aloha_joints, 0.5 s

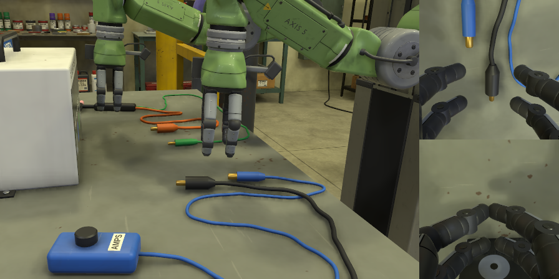R joints -4 6 59 48 127 138 41, 579 -164 73, 7 0 -100, 0 100 0, 0, tips 18 -6 146, 18 6 147, -18 13 145, -18 -7 144. L joints -4 -38 82 75 114 156 14, 419 174 85, 5 -1 -100, 23 97 0, 45, tips 18 31 146, 18 -30 147, -18 -30 147, -18 30 147. Torso joints 746. Base. Camera 607 765 293, -27 -91 -31, -96 28 3
[-0.066, -0.658, 1.423, 1.304, 1.984, 2.715, 0.242, 0.36, 0.018, 0.031, 0.146, 0.018, -0.030, 0.147, -0.018, -0.030, 0.147, -0.018, 0.030, 0.147, -0.069, 0.099, 1.025, 0.831, 2.221, 2.409, 0.723, 0.00, 0.018, -0.006, 0.146, 0.018, 0.006, 0.147, -0.018, 0.013, 0.145, -0.018, -0.007, 0.144, 0.746, 0.000, 0.000, 0.000]

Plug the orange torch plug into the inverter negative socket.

[-0.066, -0.661, 1.424, 1.305, 1.984, 2.715, 0.242, 0.36, 0.018, 0.030, 0.147, 0.018, -0.030, 0.147, -0.018, -0.030, 0.147, -0.018, 0.031, 0.147, -0.087, -0.218, 1.228, 1.003, 2.134, 2.524, 0.653, 0.38, 0.018, -0.033, 0.146, 0.018, 0.033, 0.146, -0.018, 0.030, 0.147, -0.018, -0.031, 0.147, 0.746, 0.000, 0.000, 0.000]
